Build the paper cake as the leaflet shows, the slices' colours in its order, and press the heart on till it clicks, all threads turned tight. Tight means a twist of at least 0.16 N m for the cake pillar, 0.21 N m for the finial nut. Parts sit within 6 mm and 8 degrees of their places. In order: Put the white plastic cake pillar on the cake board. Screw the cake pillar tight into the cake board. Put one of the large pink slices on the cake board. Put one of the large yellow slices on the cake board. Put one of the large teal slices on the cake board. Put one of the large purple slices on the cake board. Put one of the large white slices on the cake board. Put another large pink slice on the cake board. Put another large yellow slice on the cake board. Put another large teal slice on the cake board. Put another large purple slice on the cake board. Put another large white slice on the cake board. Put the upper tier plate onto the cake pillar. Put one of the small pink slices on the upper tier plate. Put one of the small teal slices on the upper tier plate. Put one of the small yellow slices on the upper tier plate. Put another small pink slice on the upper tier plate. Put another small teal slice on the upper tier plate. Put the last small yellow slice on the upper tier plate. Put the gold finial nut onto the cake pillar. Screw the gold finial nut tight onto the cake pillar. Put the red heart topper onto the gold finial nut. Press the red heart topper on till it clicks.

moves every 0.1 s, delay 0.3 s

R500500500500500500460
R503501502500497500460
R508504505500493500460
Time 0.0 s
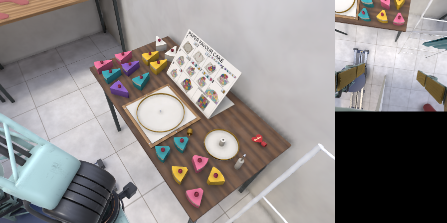C554 R466677274500600500556500417176e382514301

R518509510500486500500
R528514516500478500460
R535517521500471500460
R539518523500467499460
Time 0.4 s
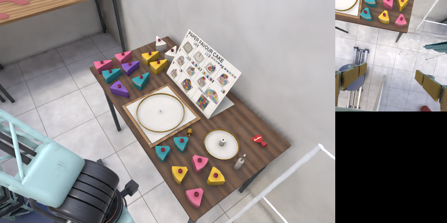C554 R470678276500600500565500424153e385517302

R540519523500466499460
R540520524500466499460
R541520524500466498460
R541519524500466498467
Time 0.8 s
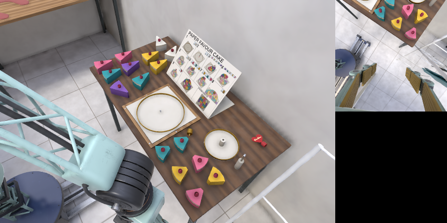C554 R485686285498600500592502461096e397528307

R539519523501467498500
R538519523501469498500
R533516519501473497500
R527513516500478497500
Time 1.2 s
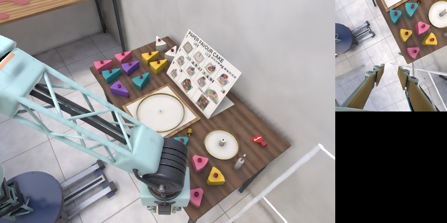C554 R502694295497600500599503510048e409542313

R519509511500484497500
R512505506500490498500
R506503503501495498500
hold
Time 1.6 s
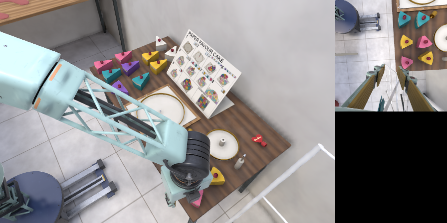C554 R514699302498600499590502543048e416553317

hold
hold
B503500500
B511500500
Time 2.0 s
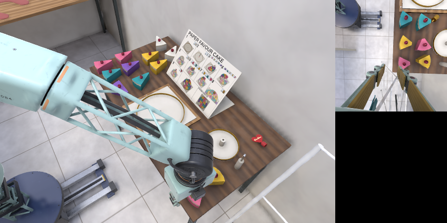C554 R515700303499600500588500547048e416554317

B521500500
B532500500
B542500500
B550500500
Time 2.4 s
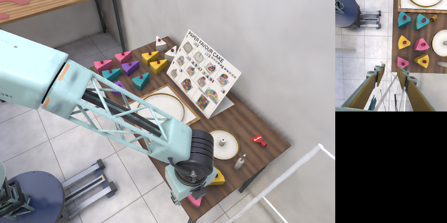C554 R519700305500600501588499547048e419553319

B556500500
B561500499
B564500499
B565500500
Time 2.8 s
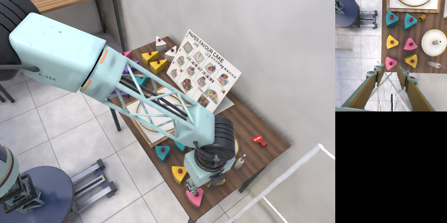C554 R536700317500600500588499547048e436553330

B564500500
B561500500
B556500499
B550500500
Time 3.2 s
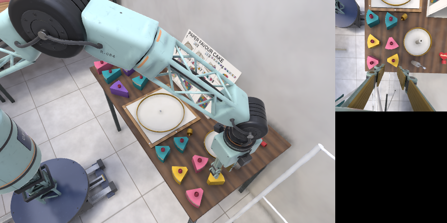C554 R558700332500600500589500546048e459553345

B543500500
B534500500
B523500500
B512500500
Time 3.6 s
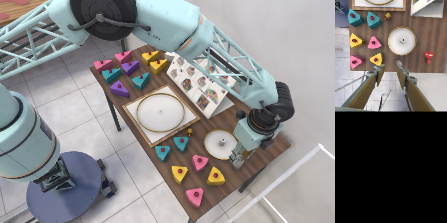C554 R576700344500600500589500546048e477554357

hold
hold
hold
hold
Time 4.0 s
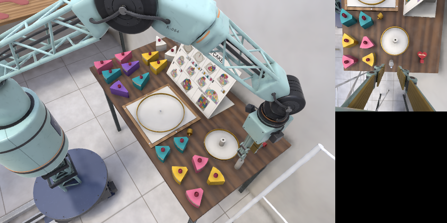C554 R582700347500600500589500546048e483554361

hold
R500507501
R501516502
R501529502
R500539501
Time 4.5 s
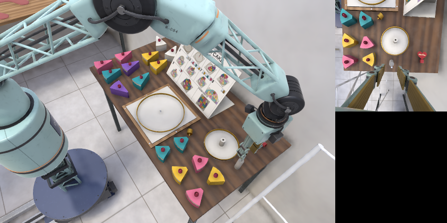C554 R582700347500600500589500546048e482554361

R500546501
R500546500
R500538500
R500529500
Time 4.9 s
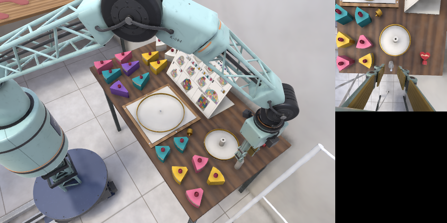C554 R582714348499600500589500546048e487563361

R500517500
R500510500
hold
hold
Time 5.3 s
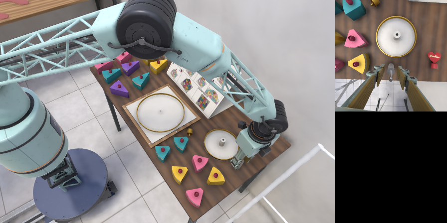C554 R582729348499600500589501546048e491572360

hold
R500500500500500500460
R500500500500500500460
R500500500500500500460
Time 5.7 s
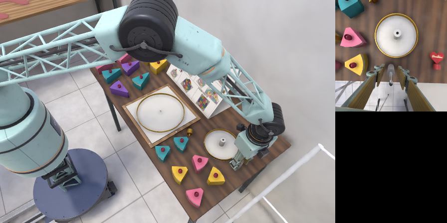C554 R582730348500600500589500546048e491572360

R500500500500500500460
R500500500500500500472
hold
hold
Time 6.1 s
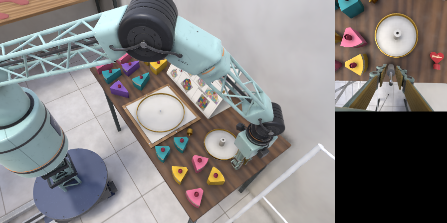C554 R582730348500600500589500546024e491572360

hold
R499494501500499500500
R496487503500498500500
R489479509500496500500
R480477517500493500500
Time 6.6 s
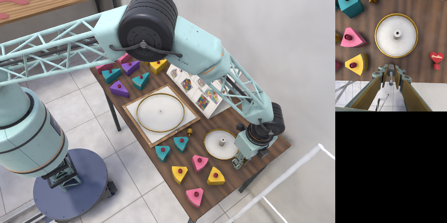C554 R582730348500600500588500547023e490571360

R470481526500489501500
R461488533500487502500
R456496537500485502500
R454497540500484502500
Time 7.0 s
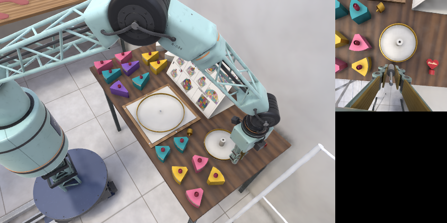C554 R574721355502600500583499556023e485558364

R453498540500483502500
R453499541500483503500
R453499540501483503500
R453500540501483503500
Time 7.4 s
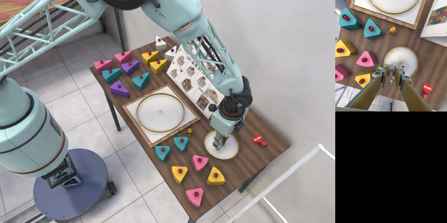C554 R555720371502600499568499573023e478544375

R453499540501483503500
R453499540501483503500
R453499540501483503500
R453499540501483502500
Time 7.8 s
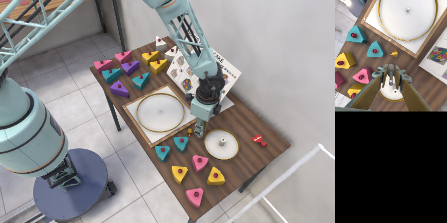C554 R535719388502600499547500588023e471534386

R453499540501483502500
R454500540501484502500
R455500539501484503500
R458500537501485502500
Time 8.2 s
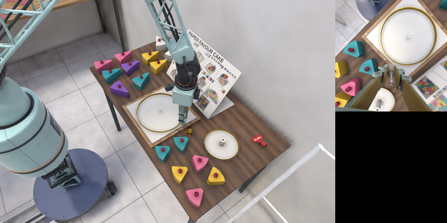C554 R515719405502600499524500597023e464527399

R464499531501487502500
R472499524501490502500
R481500516501493502500
R489501509501496502500
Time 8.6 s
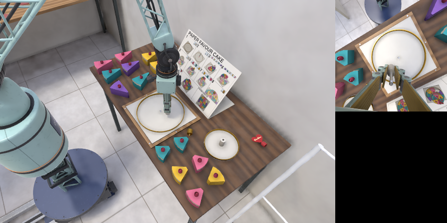C554 R497718420502600499502501600023e458523411

R496500504
R499500502
hold
hold
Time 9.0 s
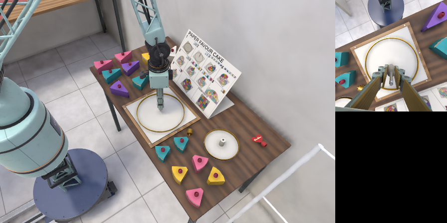C554 R492718425500600500495500600023e456522415

R501503499
R500507500
R500510500
R500511501
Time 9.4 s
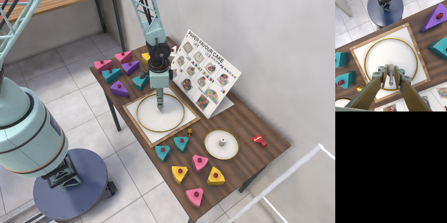C554 R492719425500600500495500600023e456522415

R500510500
R500509500500499499500
R500507500
R500506500
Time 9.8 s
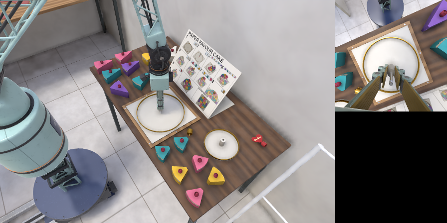C554 R492723425499600500495500600023e459526416

R500504500
R500503500
hold
hold
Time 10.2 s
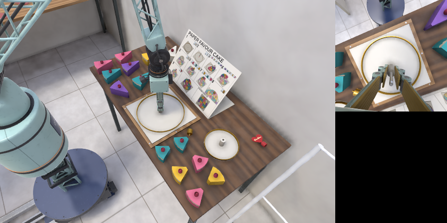C554 R491726425500600500494500600023e461527416

R500502500500509500500
R500502500500518500500
R500502500500529500500
R500502500500537500500
R500502500500541500500
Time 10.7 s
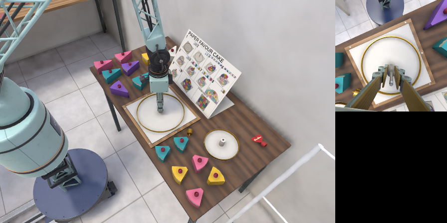C554 R491726425500600500503500600023e461527416

R500502500500542500500
R500502500500542500500
R500502500500542501500
R500502500500543500500
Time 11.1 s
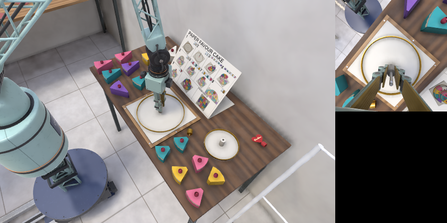C554 R491726425500600500554500584023e461528417

R500502500500542500500
R500502500500542500500
R500502500500542500500
R500502500500542500500
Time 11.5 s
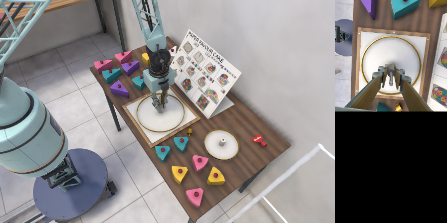C554 R491726425500600500593500537023e461528417

R500502500500542500500
R500502500501542500500
R500502500500542500500
R500501500500542500500
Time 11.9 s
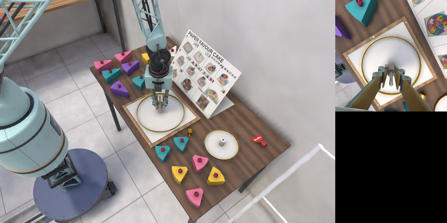C554 R491726425500600499597500477023e461528417

R500501500500542500500
R500501500500542500500
R500501500500542500500
R500501500500542500500
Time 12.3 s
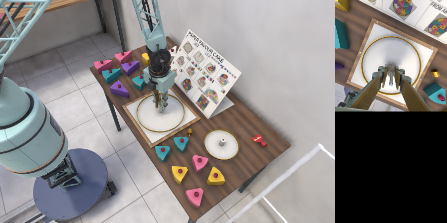C554 R492726425500600500566500425023e461528416

R500501500500542500500
R500501500500542500500
R500501500500542500500
R500501500500542500500
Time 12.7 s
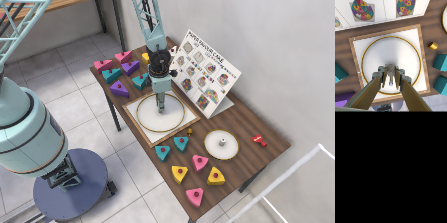C554 R492726425500600500510500401023e461528416

R500501500500542500500
R500501500500542500500
R500501500500541500500
R500501500500541500500
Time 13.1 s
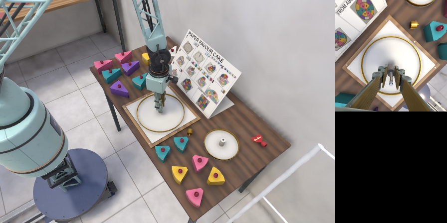C554 R492726425500600500450500413023e461528416

R500501500500542500500
R500501500500542500500
R500501500500541500500
R500501500499541500500
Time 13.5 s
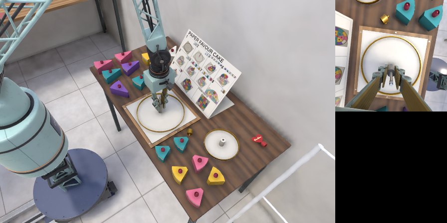C554 R492726425500600500409500458023e461528416

R500501500500541500500
R500501500500542500500
R500501500500542500500
R500501500500541500500
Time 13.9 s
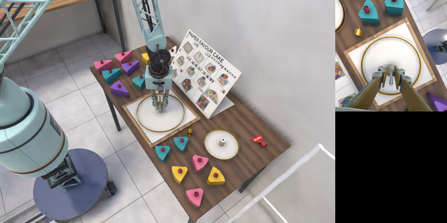C554 R492726425500600499402500518023e461528417

R500501500500538499500
R500501500500530500500
R500501500500520500500
R500501500500510500500
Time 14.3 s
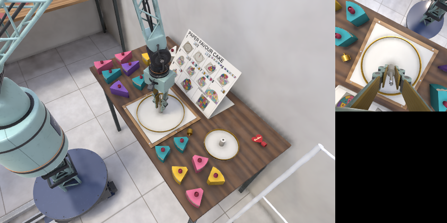C554 R492726425500600500430500572023e461528416

hold
hold
R500501500500500500510
hold
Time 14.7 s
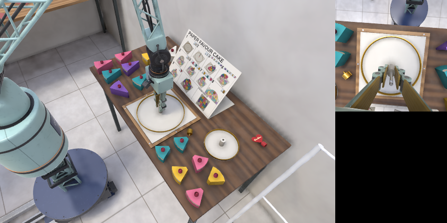C554 R492726425500600500451500587023e461528416

R500501500500499500500
hold
R500499500500498500500
R500499500500492500500
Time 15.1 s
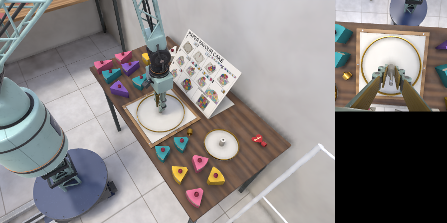C554 R492726425500600500451500587033e461528416

R500500500500483500500
R500500500500472500500
R500500500500463500500
R500500500500459500500
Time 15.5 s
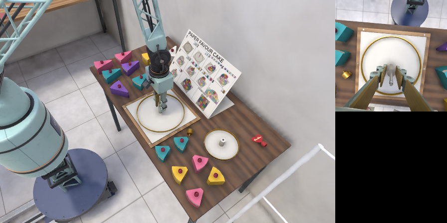C554 R492726425500600500444500583034e461528416

R500500500500459500500
R500500500500459500500
R500500500500459500500
R500500500500459500500
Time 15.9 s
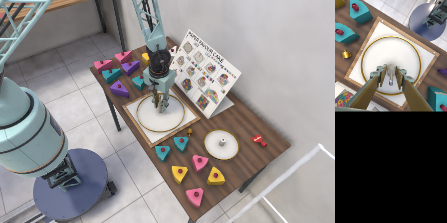C554 R492726425500600500409500542034e461528417

R500500500500459500500
R500500500500459500500
R500500500500459500500
R500500500500459500500
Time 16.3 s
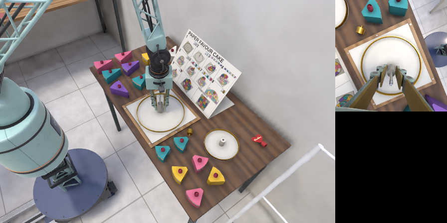C554 R491726425500600500402500482034e461528417

R500500500500459500500
R501500500500459500500
R500500500500459500500
R500500500500459500500
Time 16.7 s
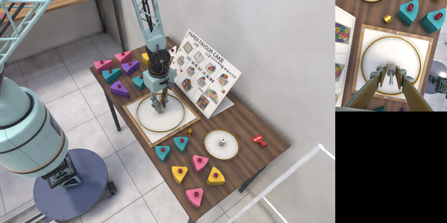C554 R491726425500600500430500428034e461528417

R500500500500459500500
R500500500500459500500
R500500500500459500500
R500500500500459500500
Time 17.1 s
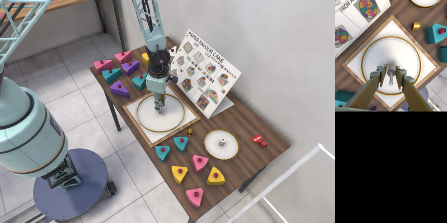C554 R492726425500600500484500401034e461528416

R500500500500459500500
R500500500500459500500
R500500500499459500500
R500500500499459500500
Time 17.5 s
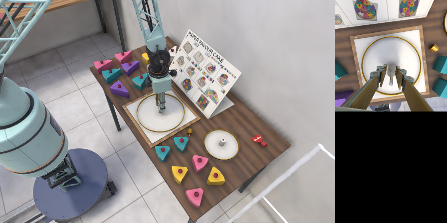C554 R492726425500600500544500410034e461528416

R500500500500459500500
R500500500500459500500
R500500500500459500500
R500500500500459500500
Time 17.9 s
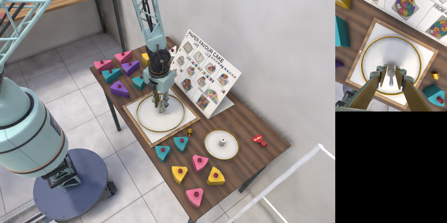C554 R491726426500600500588500452034e461528417

R500500499500459500500
R500500500500459500500
R500500501500459500500
R500500500500459500500
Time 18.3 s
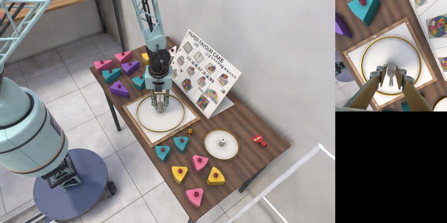C554 R492726425500600500599500511034e461528416

R500500500500459500500
R500500500500459500500
R500500500500459500500
R500500500500459500500
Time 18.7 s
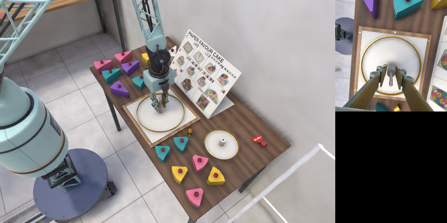C554 R491726425500600500575500567034e461528417

R500500500500461500500
R500500500500468500500
R500500500500477500466
R500500500500488500500
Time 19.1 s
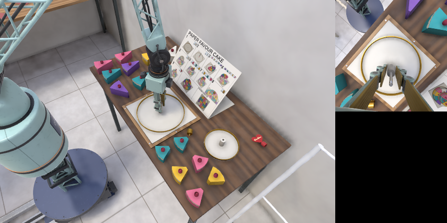C554 R491726426500600500523500597034e461528417

hold
hold
hold
hold
